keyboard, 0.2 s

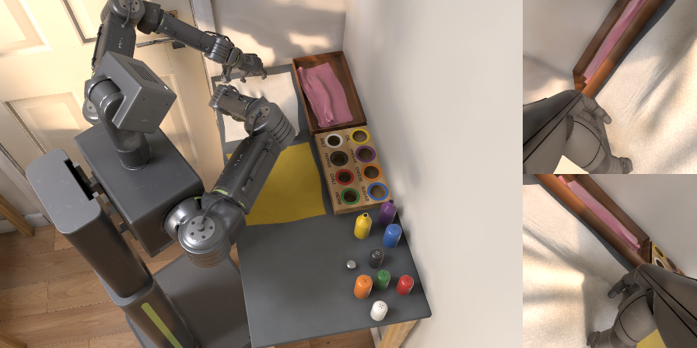R -80 1299 958, 0 100 0, 99 0 13, 33, tips 13 8 104, 13 71 105, 5 36 62, -8 34 56, -18 33 50. L -105 1288 1154, -4 98 19, -99 0 -17, 33, tips 13 -8 104, 13 -71 105, 6 -37 63, -8 -34 55, -18 -33 50. Base. Camera 1311, -5 85 52, 100 6 0

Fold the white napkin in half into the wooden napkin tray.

L> f4 k3 q1 l1
